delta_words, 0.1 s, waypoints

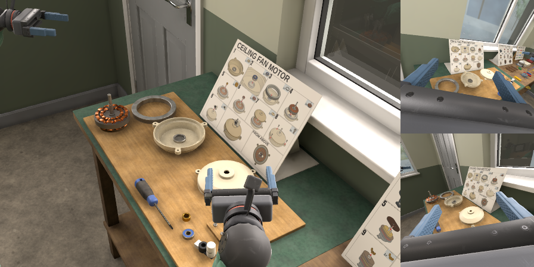R 80 633 713, 3 7 100, 100 -6 -2, 110. L -442 577 1345, 99 7 -8, -8 -3 -100, 110. Base. Camera 936, 0 60 80, 100 0 0

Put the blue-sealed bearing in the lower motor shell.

R right 2 down 2 tipaway 0 L right 3 near 1 tipaway 0 B489504500
